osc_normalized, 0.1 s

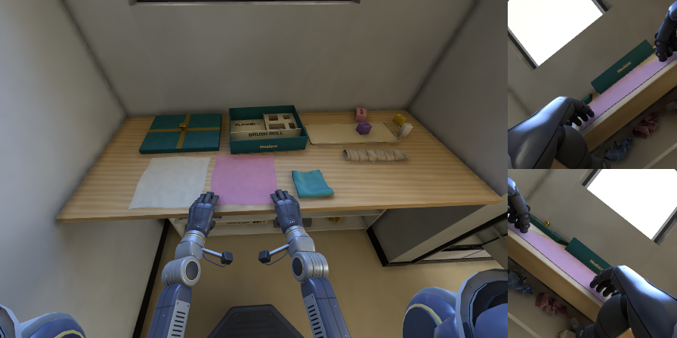R 454 -100 827, 64 9 -76, 76 11 65, 66, tips 15 7 124, 21 88 126, 4 88 125, -13 86 121, -27 86 110. L 457 117 824, 64 -9 -76, -76 11 -64, 75, tips 15 -2 125, 21 -93 126, 4 -93 126, -13 -90 122, -28 -92 108. Base. Camera 110 -4 1415, 67 -4 -74, -5 -100 0

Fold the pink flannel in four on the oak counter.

[-0.007, 0.000, 0.006, 0.000, 0.006, 0.000, -0.22, -0.002, -0.012, 0.000, 0.000, 0.000, 0.000, 0.000, -0.009, 0.000, 0.000, 0.007, 0.000, 0.005, 0.008, 0.000, -0.006, -0.001, 0.003, 0.000, 0.000, 0.000, -0.39, 0.000, 0.008, 0.001, 0.000, 0.000, 0.000, 0.000, 0.009, 0.003, 0.000, 0.000, 0.000, 0.000, 0.000, 0.000, 0.000, 0.000, 0.000]
